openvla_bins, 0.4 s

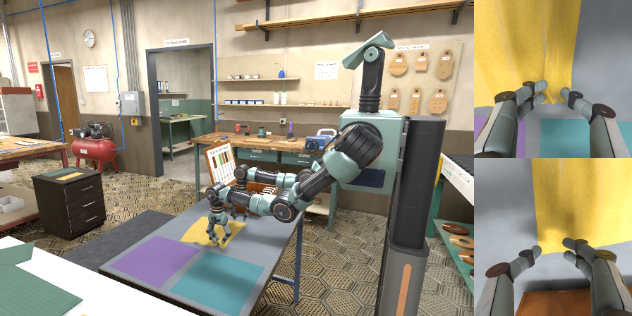R 13 301 1341, -5 98 17, -90 -12 42, 33, tips 0 -26 146, 12 23 147, -12 24 147. L -79 364 1167, 3 95 32, 90 11 -42, 21, tips 0 20 145, 12 -16 146, -12 -19 146. Base. Camera 1458, 0 -97 -24

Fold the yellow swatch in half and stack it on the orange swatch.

121 123 127 128 128 128 89 128 128 128 128 130 128 128 128 128 130 127 127 129 129 126 53 128 128 128 128 128 128 128 128 128 128 128 128
